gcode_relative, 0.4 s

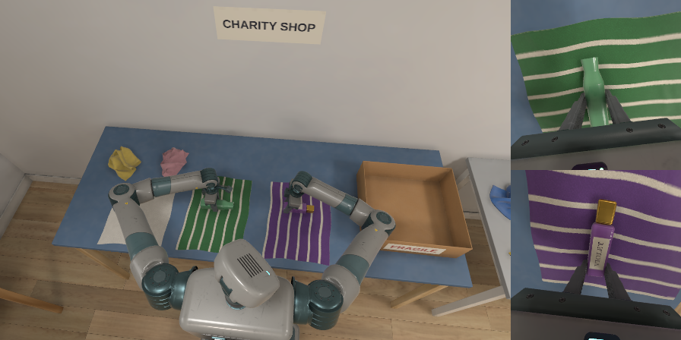R 574 -134 845, 0 19 -98, -100 0 0, 40. L 551 210 842, 0 0 -100, -100 -1 0, 45. Base. Camera -100 -79 2245, 53 7 -85, 11 -99 -2

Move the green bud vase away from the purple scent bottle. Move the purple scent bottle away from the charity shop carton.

T1 G91 G1 X-0.6 Y-0.4 Z-3.2 A0.2 B0.1 C0.5 S35.4
T2 G91 G1 X0.3 Y0.5 Z-2.0 A0.2 B0.5 C-0.5 S41.0
